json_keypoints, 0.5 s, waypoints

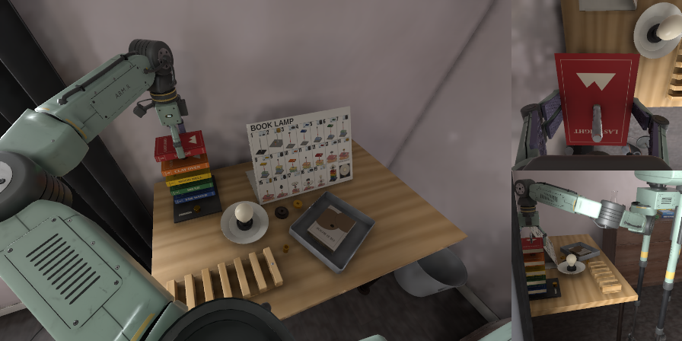R 789 27 245, 0 0 -100, -100 3 0, 99. Base. Head -20 44. Camera 234 -27 621, 68 -24 -70, -33 -94 0
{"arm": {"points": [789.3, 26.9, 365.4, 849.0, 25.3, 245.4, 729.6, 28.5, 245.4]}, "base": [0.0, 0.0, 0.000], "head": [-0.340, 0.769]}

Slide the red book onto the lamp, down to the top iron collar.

{"arm": {"points": [788.2, 26.3, 353.8, 842.5, 24.9, 233.8, 734.0, 27.8, 233.8]}, "base": [-0.2, -0.1, 0.000], "head": [-0.340, 0.768]}
